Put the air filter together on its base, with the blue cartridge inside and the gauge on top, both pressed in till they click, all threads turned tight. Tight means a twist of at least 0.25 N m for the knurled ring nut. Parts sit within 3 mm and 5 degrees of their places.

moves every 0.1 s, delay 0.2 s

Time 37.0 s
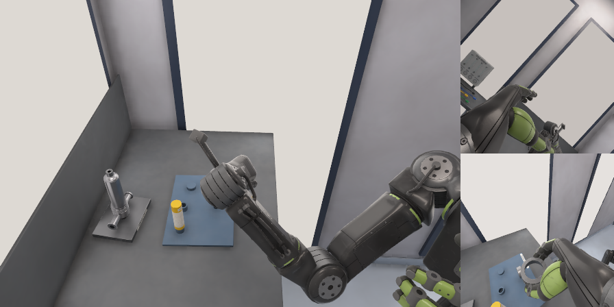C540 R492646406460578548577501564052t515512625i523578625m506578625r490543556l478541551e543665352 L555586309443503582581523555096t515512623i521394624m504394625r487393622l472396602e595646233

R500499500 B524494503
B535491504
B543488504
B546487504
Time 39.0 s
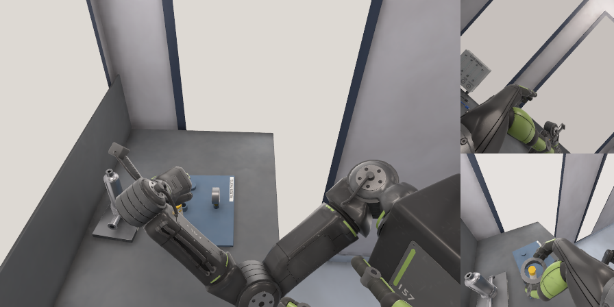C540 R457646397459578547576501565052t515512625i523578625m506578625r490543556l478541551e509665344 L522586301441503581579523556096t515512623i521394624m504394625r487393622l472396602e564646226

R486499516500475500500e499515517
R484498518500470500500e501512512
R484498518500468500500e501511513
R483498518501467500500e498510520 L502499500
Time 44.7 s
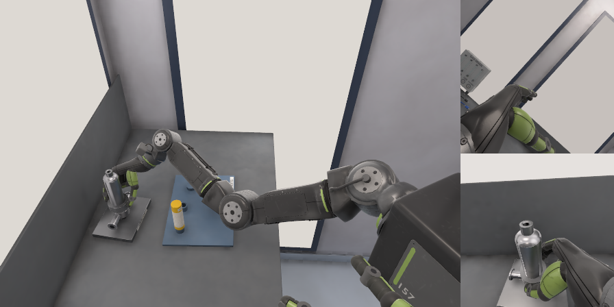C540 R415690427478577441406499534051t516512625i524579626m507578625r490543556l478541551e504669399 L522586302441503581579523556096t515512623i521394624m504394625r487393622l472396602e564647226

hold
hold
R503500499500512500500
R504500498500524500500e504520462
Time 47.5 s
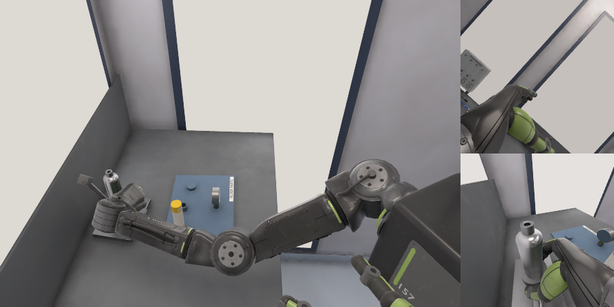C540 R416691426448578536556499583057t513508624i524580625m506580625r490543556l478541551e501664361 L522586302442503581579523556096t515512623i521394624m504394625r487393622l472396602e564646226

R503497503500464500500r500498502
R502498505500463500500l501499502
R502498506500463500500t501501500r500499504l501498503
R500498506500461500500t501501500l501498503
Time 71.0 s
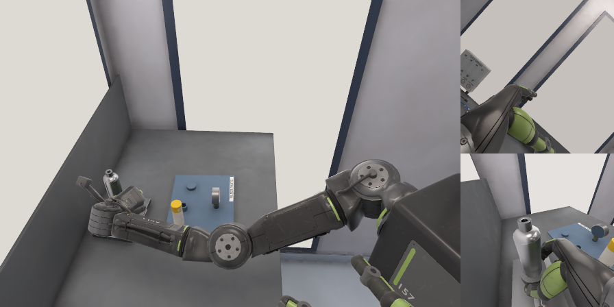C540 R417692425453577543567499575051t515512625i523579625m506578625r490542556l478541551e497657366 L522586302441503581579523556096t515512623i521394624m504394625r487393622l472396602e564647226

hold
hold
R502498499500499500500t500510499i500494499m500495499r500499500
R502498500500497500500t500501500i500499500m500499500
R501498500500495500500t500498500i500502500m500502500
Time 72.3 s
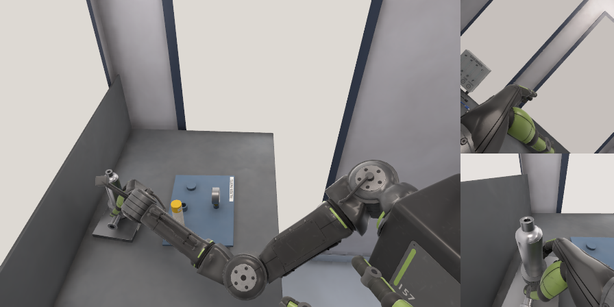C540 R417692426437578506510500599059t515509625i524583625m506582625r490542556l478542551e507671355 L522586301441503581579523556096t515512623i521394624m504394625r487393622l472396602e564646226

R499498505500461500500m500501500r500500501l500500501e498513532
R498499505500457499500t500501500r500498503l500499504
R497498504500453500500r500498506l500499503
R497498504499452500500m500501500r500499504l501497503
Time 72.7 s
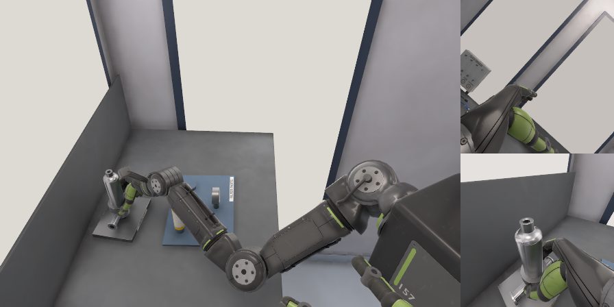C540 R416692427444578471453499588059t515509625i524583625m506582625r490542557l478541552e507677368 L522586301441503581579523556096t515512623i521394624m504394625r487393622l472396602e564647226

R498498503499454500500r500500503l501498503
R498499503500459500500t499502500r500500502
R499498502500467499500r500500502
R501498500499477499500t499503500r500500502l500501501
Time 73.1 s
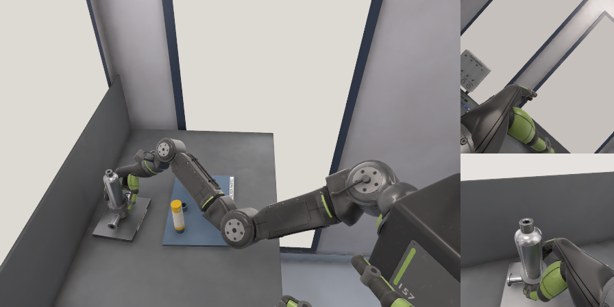C540 R415692427474578443408498540060t516508625i524583625m506583625r490540562l479539557e504671395 L522586302441503581579523556096t515512623i521394624m504394625r487393622l472396602e564647226

R502498499499487500500
R502499499499494500500
Rt500502499
hold
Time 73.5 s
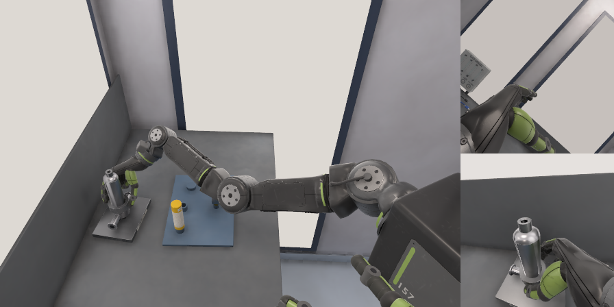C540 R415691428488577438402499518058t515510625i524583625m506583625r490540564l478540558e503662407 L522586302441503581579523556096t515512623i521394624m504394625r487393622l472396602e564647226

hold
hold
R502498499500501500500t500501500i500495500m500495500r500500502l501499502
R502498499500502500500t500501501
R502499499500504500500i500495500m500495500
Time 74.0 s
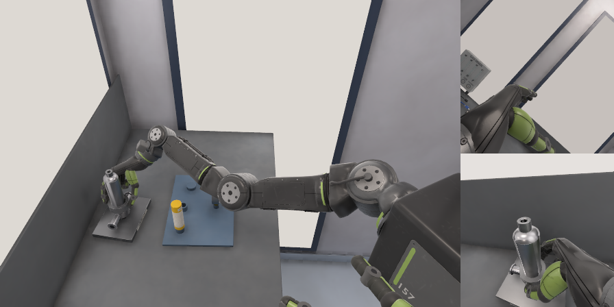C540 R415691428488577438402499518057t515511624i524583625m506583625r490540564l478540558e503662407 L522586302441503581579523556096t515512623i521394624m504394625r487393622l472396602e564647226

R502498499500507500500i500501500m500495500
R503498498501514500500i500499500m500499500e501518474
R504499497501523500500t501508499i500497500m500498499r500500499l500501499
R505499495500534500500t502516498i499493499m500495498r500500497l500500498
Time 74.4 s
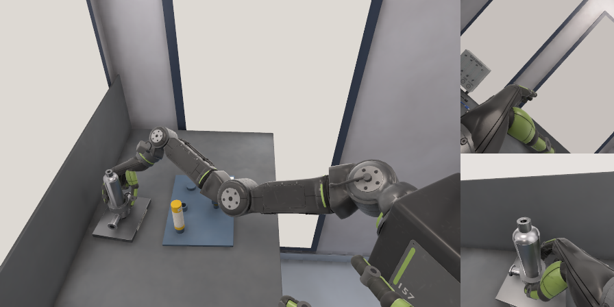C540 R415691428483577439404499526054t515510625i524580625m506578626r490540566l479539560e503667400 L522586302441503581579523556096t515512623i521394624m504394625r487393622l472396602e564647226

R506498495500543500500t502520498i499492499m500492498l501500497
R505498494500547501500i499492499r500500497l501500497e510515434
R504499493500548501500t503519498i499490499m500491498r500500497
R503498493500545501500r500500497l500500497
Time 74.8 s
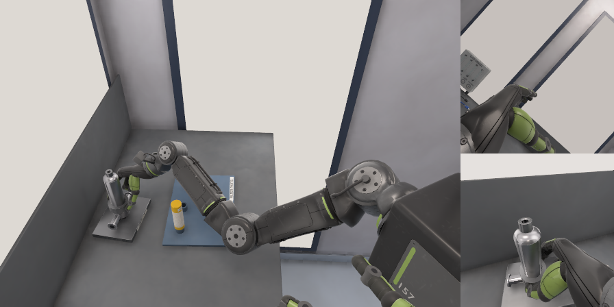C540 R416692427454578457431500572051t514512624i524579625m506578625r490540563l479539557e507678375 L522586302441503581579523557096t515512623i521394624m504394625r487393622l472396602e564647226

R502498494501541500500r500500497
R501498494501538500500
R500498493501537500500r500501497l500501498
R499499493500537500500
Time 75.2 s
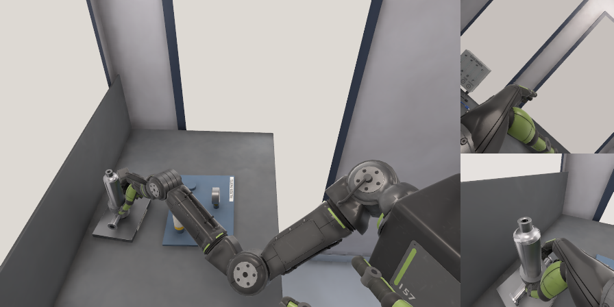C540 R417692426437578493489500599051t514512624i524579625m506578625r491540560l479539554e508672355 L522586301441503581579523557096t515512623i521394624m504394625r487393622l472396602e564647226

R499499493500538500500
R499498494501536501500r499501499l500501499
R499498495501529501500
R499498497501521500500
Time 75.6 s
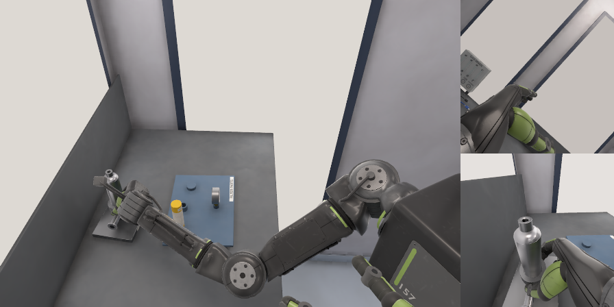C540 R417692425444578528544500590051t515513624i524579625m506578625r491541557l479540552e502664358 L522586302441503581579523556096t515512623i521394624m504394625r487393622l472396602e564647226

R500498498500512500500r500501499l500501499
R501498499500505500500
R501498500500502500500
hold
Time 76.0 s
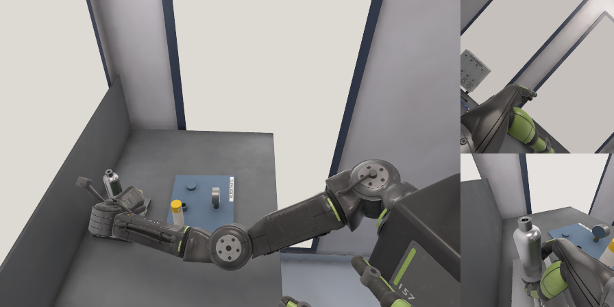C540 R417692425453577542566499575051t515513624i524579625m506578625r490542556l478541551e497657366 L522586302441503581579523557096t515512623i521394624m504394625r487393622l472396602e564647226

hold
R502498500500499500500t501511499i500494499m500494499
R502498500500497500500t500502500i500499500m500499500
R501498500500495500500t500498500i500502500m500502500
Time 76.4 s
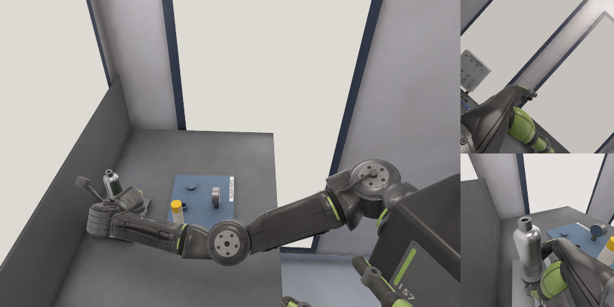C540 R417692425453577543567499575051t515513624i524579625m506578625r490542556l478542551e497657366 L522586301441503581579523557096t515512623i521394624m504394625r487393622l472396602e564647226

R501498500500493500500t500497500i500504500m500504500
R502498501500486500500
R502499502500479500500
R503499503500471500500
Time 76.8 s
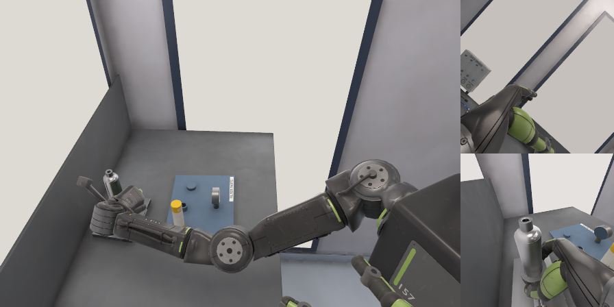C540 R417692425450578538559499581057t515510624i524582625m506581625r490542556l478542551e500662361 L522586302441503581579523556096t515512623i521394624m504394625r487393622l472396602e564647226

R503498504500465500500m500501500r500499502l500499501e518524487
R503497505500462500500e514522498
R501497505500462500500l500500501e508517507
R500499506501462500500t500501500r500500502l500500503
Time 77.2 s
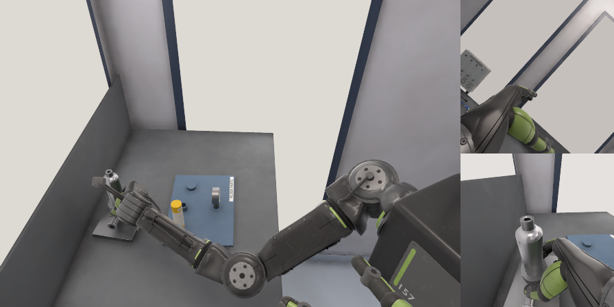C540 R416692425438578511517500598059t515509624i524583625m506583625r490542557l478541551e507672355 L522586301441503581579523556096t515512623i521394624m504394625r487393622l472396602e564646226

R499499506501461500500l501499503
R498498505500457500500r500499506l500499502
R498498504499453500500l501498503
R498498504499452500500t500501500r500499504
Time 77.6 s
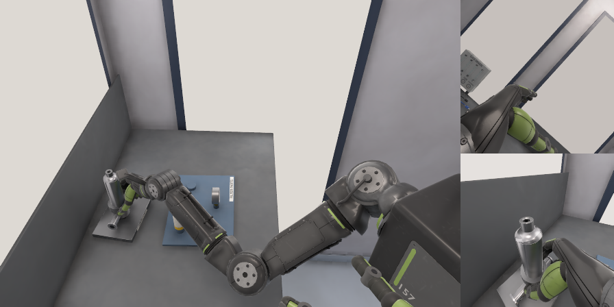C540 R416692427442578476460499592059t515509624i524583625m506583625r490541560l478540554e507678368 L522586301441503581579523556096t515512623i521394624m504394625r487393622l472396602e564647226

R497499504500454499500l501499502
R498499503500459499500t500502500l500500502
R499498501499467500500
R500498500499477500500t499503500
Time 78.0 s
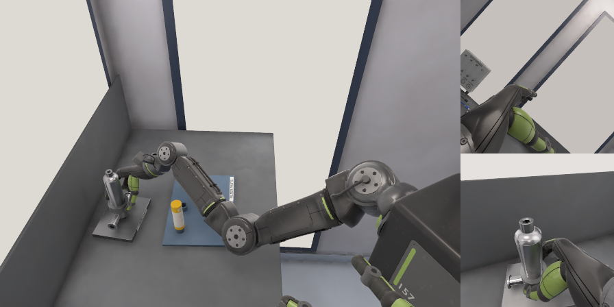C540 R415692427470578445411499546060t516508624i524583625m506583625r490540564l479539557e504671396 L522586302441503581579523556096t515512623i521394624m504394625r487393622l472396602e564647226

R502498499499487500500
R503499499500494500500t499503500
R502499499
Rt500501500
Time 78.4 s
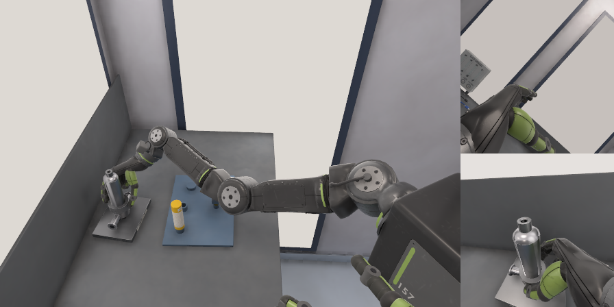C540 R415691427487577438402499518058t515510625i524583625m506583625r490540565l478539558e503662407 L522586302441503581579523556096t515512623i521394624m504394625r487393622l472396602e564647226

Rt500499500
hold
Ri500495500m500495500r500500502l500500501
R502498499500501500500
R502498499500503500500i500495500m500495500
R502498499500505500500i499500500m500495500
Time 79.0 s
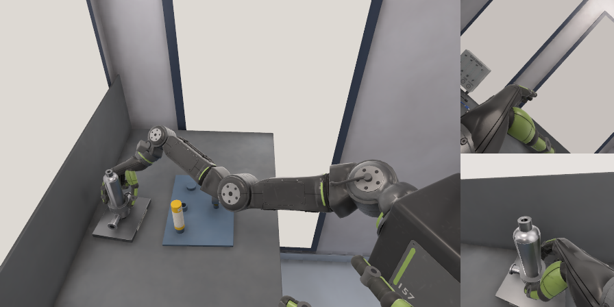C540 R415692428488578438402499517056t515510625i524581625m506581625r490540566l478539559e503662407 L522586302441503581579523556096t515512623i521394624m504394625r487393622l472396602e564647226

R503498498500509500500t500503500i500499500m500499500
R504498498500517500500t501510499i500496499m500497499r500501498l501501499
R504499497500527500500t501517498i500492499m500494498r500500497l501501497e505527458
R505499496500537500500t502518498i499492499m500492498e508527443
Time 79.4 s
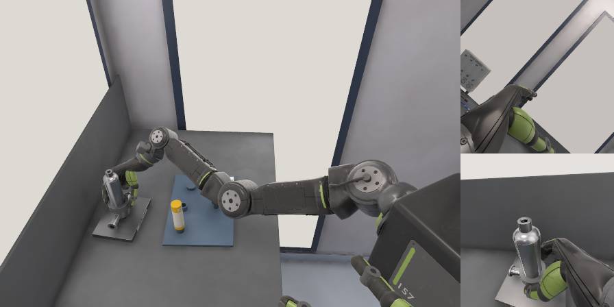C540 R415692427481578440404499529054t514510624i524580625m506579625r490540566l478539559e504669399 L522586302441503581579523556096t515512623i521394624m504394625r487393622l472396602e564647226

R505498495500544501500t502519498i499491499m500491498r500500497l501500497
R505498494500547501500r500500497
R504498493500547500500r500500497l500500498
R503498493500543500500i499490499m500490498r500500497l500500498
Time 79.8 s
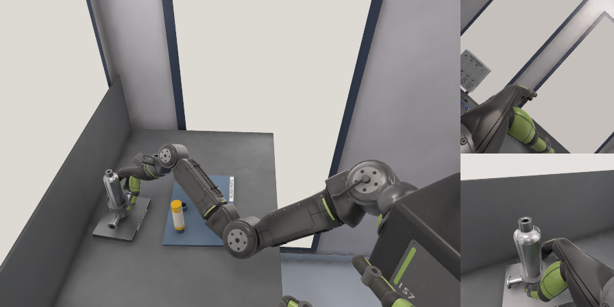C540 R416692427451577459435499576051t514512624i524579625m506578625r490540563l479540556e508679373 L522586301441503581579523557096t515512623i521394624m504394625r487393622l472396602e564647226

R502498493501539500500
R501498493501538500500t503518498r500501497l500501498
R500498493501537500500
R499499493501537500500
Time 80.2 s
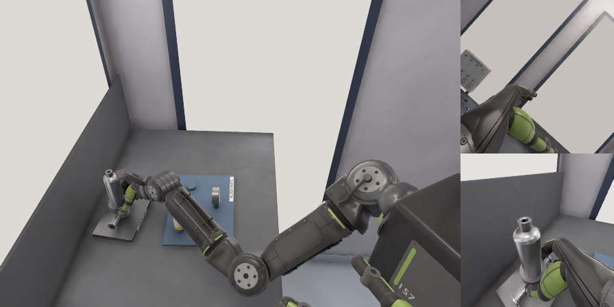C540 R417692426437578496493500600051t515512624i524579625m507578625r491540559l479540553e508673355 L522586301441503581579523557096t515512623i521394624m504394625r487393622l472396602e564647226

R498499493500538500500r499501498l500501499
R498498494500534500500
R499498496501527500500
R500498497501518500500
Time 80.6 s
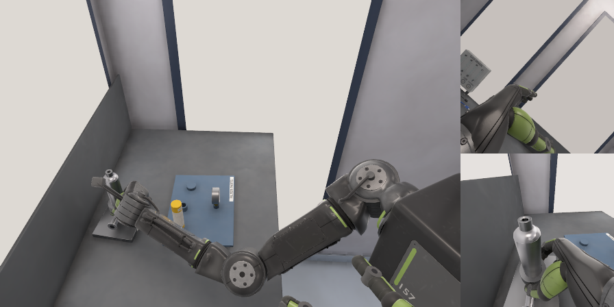C540 R417692425445578530548500588051t515513624i524579625m507578625r490541557l478541552e501664360 L522586302441503581579523556096t515512623i521394624m504394625r487393622l472396602e564647226

R501498498500509500500r500502499
R501498499500503500500
R501498499500501500500
hold
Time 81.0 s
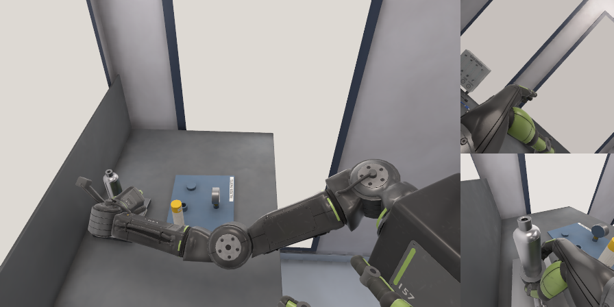C540 R417692425453577543566499575051t515512624i524579625m507578625r490543556l478541551e497658366 L521586302441503581579523556096t515512623i521394624m504394625r487393622l472396602e564647226

hold
R501498500500499500500t501512499i499493500m500493499
R501498500500497500500t500504500i500498500m500498500
R502498500500495500500t500499500i500501500m500501500
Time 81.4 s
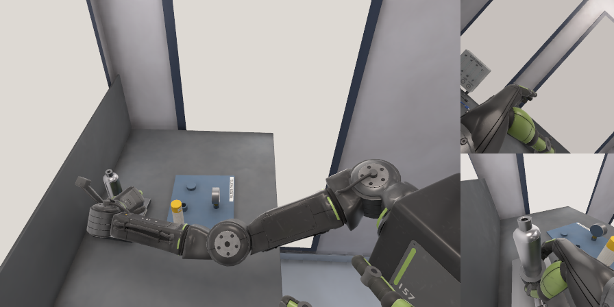C540 R417692425453577543566499575051t515512624i524579625m506578625r490543556l478541551e497657367 L522586302441503581579523556096t515512623i521394624m504394625r487393622l472396602e564647226

R501498500500493500500t500497500i500503500m500503500
R501498501500485500500t500497500i500503500m500503500
R502498502499476500500
R503499503499469500500t500499500
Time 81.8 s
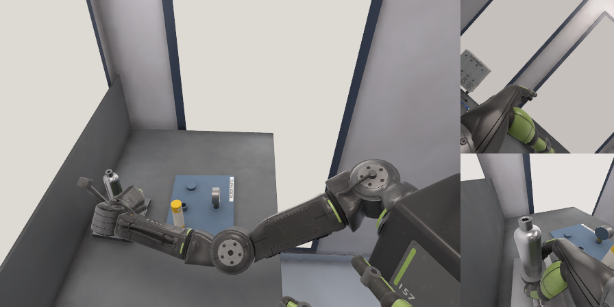C540 R416692425448578536556499583057t515510625i524583626m506582625r490543556l478541551e500663362 L521586302441503581579523557096t515512623i521394624m504394625r487393622l472396602e564647226

R503499504500464500500e519527490
R502498505501462500500e514524501
R501497506501462500500e507517510
R500498506500461500500e502514521
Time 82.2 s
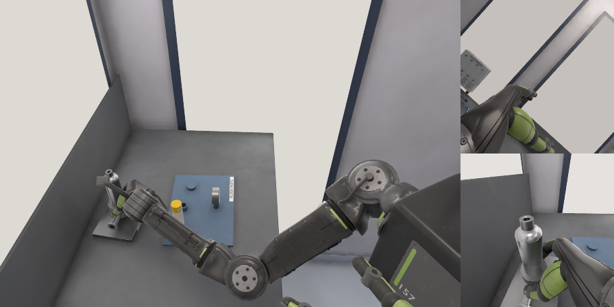C540 R416692426437578505508500600059t515509625i524583626m506583625r490543556l478541551e508673356 L522586301441503581579523556096t515512623i521394624m504394625r487393622l472396602e564647226

R499499505500459500500m500501500r500499502l500499502e499513535
R498499505500457500500t500501500r500498504
R497499505500452500500r500497505l501498505
R497499504499450500500r500499506l501499504
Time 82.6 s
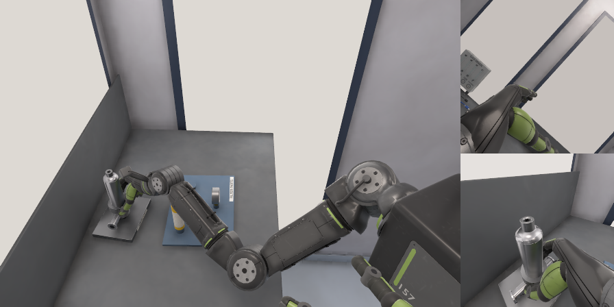C540 R416692427445578469450499587059t515509625i524583626m506583625r490542558l478541553e508678370 L522586301441503581579523556096t515512623i521394624m504394625r487393622l472396602e564647226

R498498503499456500500l501499504
R499498503499466500500t499502500r500500502
R501498501499478500500r500500501l500500501
R502498499500489500500t499503500
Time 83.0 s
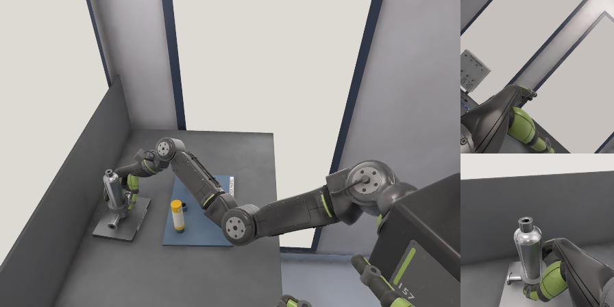C540 R415692427474577442408499540060t516508625i524583626m506583625r490541563l479539558e505672396 L522586302441503581579523556096t515512623i521394624m504394625r487393622l472396602e564647226

R502498498
Rt500503500
hold
hold
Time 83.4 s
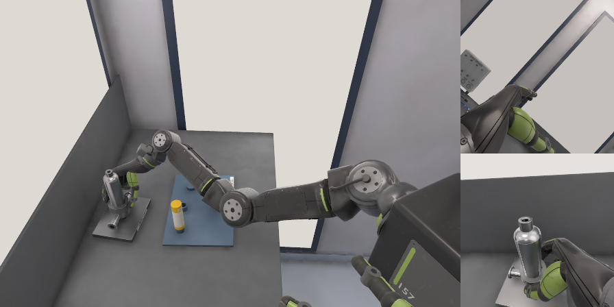C540 R415692427479578440405498531058t515510625i524583626m506583625r490541564l478539558e504669400 L522586301441503581579523556096t515512623i521394624m504394625r487393622l472396602e564647226

R502499500500501499500t500501500i500495500m500495500r500499502l500500502
R502499499500502500500t500499500
R502498499500504500500i500495500m500495500r500500502
R502498499500507500500i500500499m500498500
R503499497500516500500t501509499i499496499m500496499r500500499l501500499
